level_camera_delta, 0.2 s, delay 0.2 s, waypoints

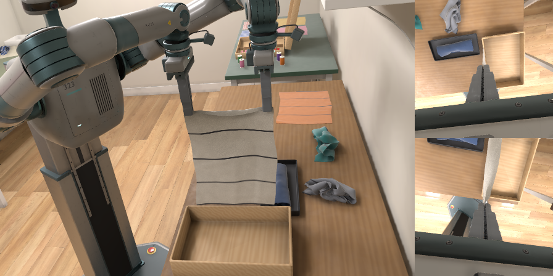R -116 473 987, 0 100 0, -16 0 -99, 3. L 102 473 955, 0 100 -1, -16 -1 -99, 2. Base. Camera 895, -7 50 86, 99 13 0

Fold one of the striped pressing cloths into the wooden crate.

R495510495500501501498 L495515495500502500498 B500500500
